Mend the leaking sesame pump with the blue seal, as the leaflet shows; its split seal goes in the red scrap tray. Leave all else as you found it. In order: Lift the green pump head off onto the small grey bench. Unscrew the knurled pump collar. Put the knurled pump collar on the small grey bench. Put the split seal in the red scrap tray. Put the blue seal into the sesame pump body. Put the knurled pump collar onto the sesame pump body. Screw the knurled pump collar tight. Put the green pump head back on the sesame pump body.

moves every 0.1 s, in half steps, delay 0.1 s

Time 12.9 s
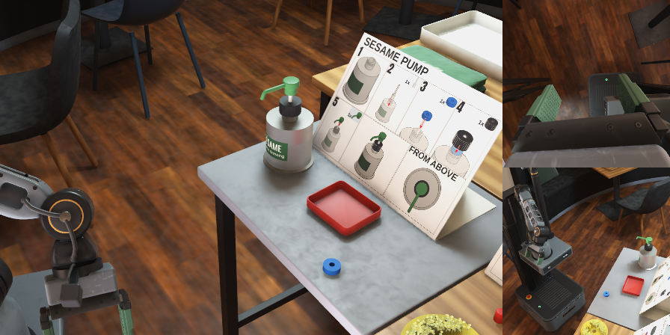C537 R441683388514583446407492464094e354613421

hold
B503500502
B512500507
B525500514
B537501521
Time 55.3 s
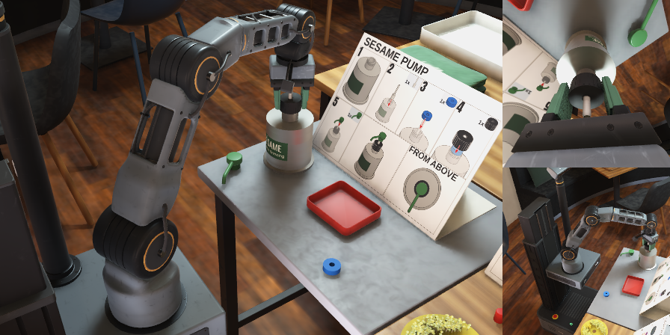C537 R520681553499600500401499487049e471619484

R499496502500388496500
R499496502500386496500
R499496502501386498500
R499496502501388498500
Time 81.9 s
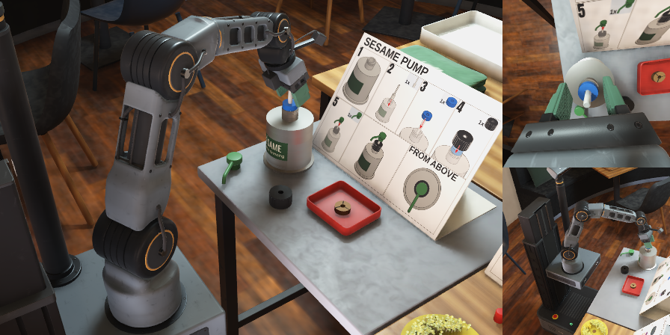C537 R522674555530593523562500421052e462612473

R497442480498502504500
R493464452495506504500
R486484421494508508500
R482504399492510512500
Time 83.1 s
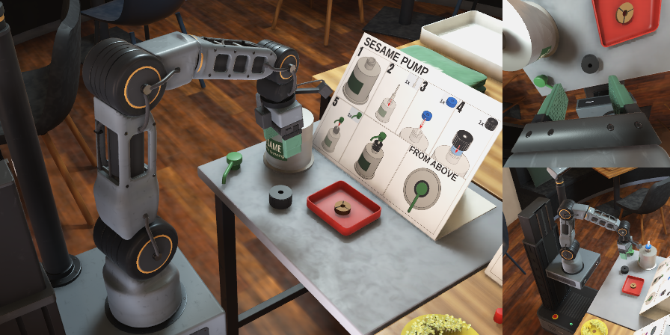C537 R514685514508600504548500412068e452608456

R498590495495500509500
R500564500497500505500
R500540500498500504500
R500518500
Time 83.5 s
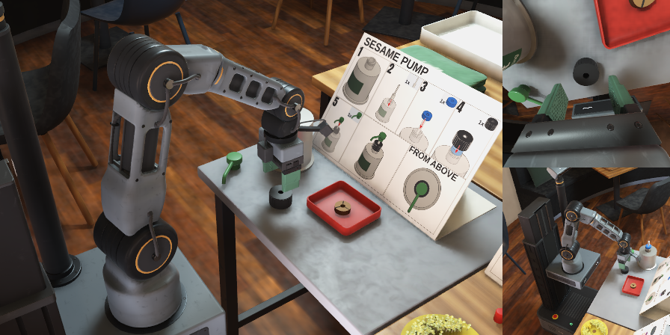C537 R513703512501600500548500412068e460609462

hold
hold
hold
R500506500
R500516500
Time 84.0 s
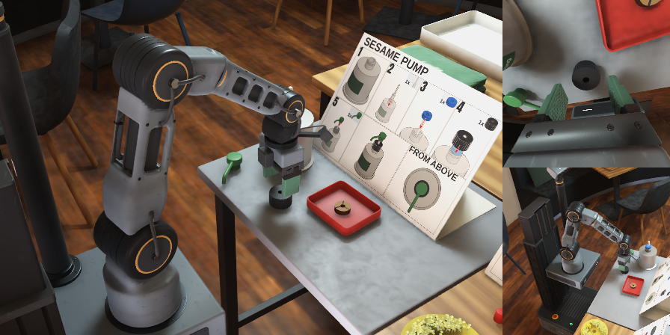C537 R513706512500600500548500412068e461610463

R500530500
R500538500
R500536500
R500530500
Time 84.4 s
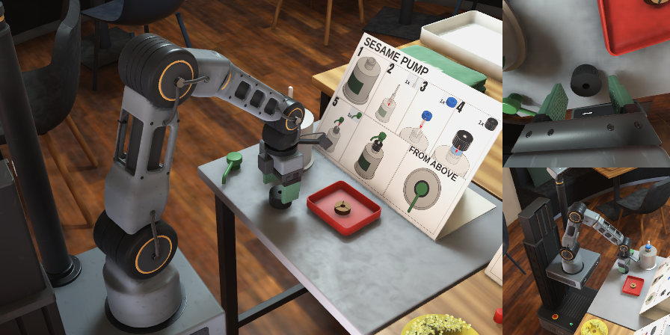C537 R513711512500600500548500412068e463611466

R500522500
R500518500
R500510500
hold
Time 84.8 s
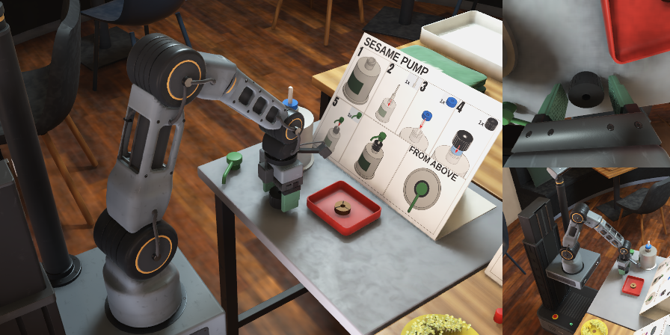C537 R513716512500600500548500412068e466612468

hold
R500500500500500500460
R500500500500500500460
R500500500500500500460
R500500500500500500460
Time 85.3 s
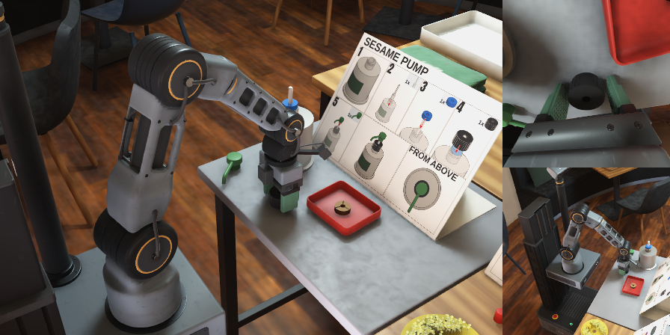C537 R513717512500600500548500412058e466612468

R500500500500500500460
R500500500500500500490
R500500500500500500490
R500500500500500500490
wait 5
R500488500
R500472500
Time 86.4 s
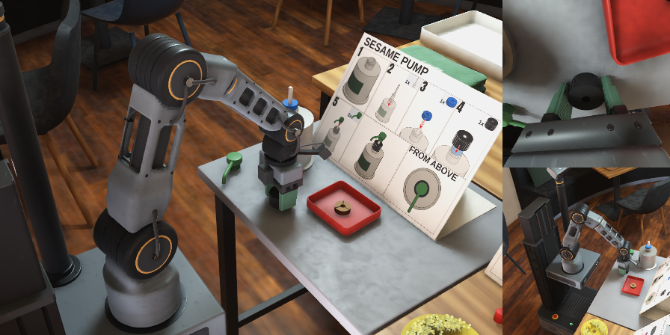C537 R513717512500600500548500412049e466612468

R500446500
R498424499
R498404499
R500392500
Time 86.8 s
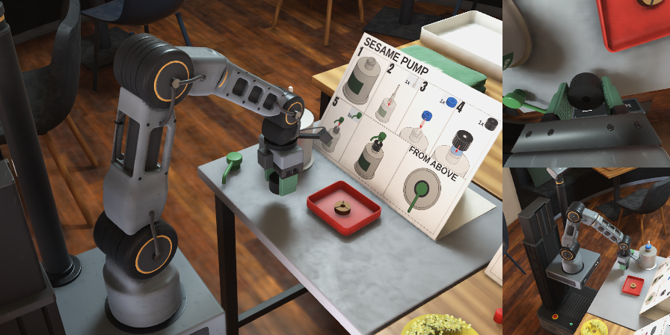C537 R513704512500600500548500412050e461610464

R501386507500498500500
R503388517500496500500
R505394534499492502500
R508402551499488502500
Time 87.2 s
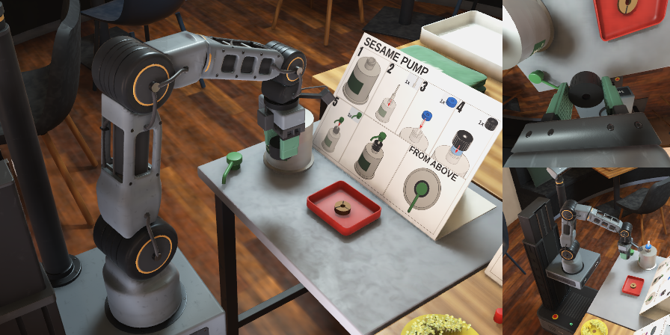C537 R514681514501600500550500413049e455608458

R510420573500486500500
R513436590500486500500
R517458603500484500500
R519474608500484500500
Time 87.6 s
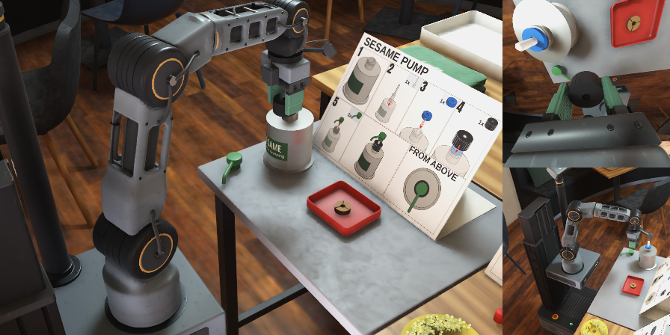C537 R516664530500600500558500419049e459609464

R517490603500486500500
R515502590500490500500
R510510564502492501500
R506512537
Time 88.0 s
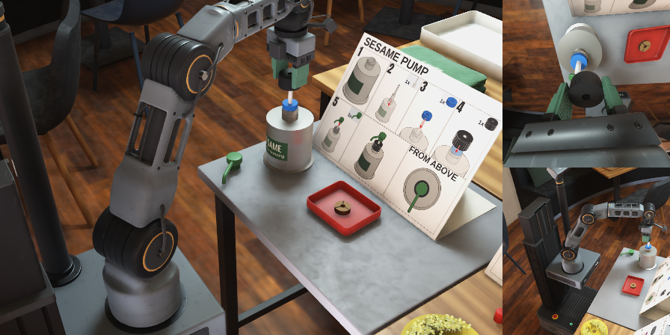C537 R520663550500600499565499424049e469616480

R503508515
hold
hold
hold
R498510499
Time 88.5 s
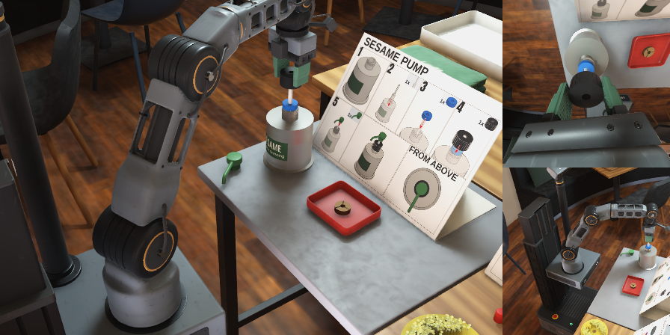C537 R520664553500600500566500425049e471619484

R498522499
R500534500
R500538500
R500536500
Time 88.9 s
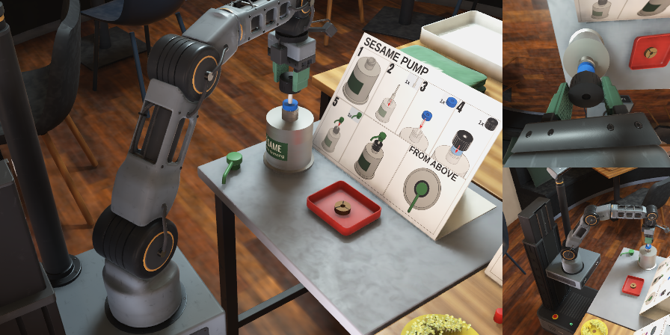C537 R520668553500600500566500425049e471619484

R500528500
R500524500
R500524500
R500524500
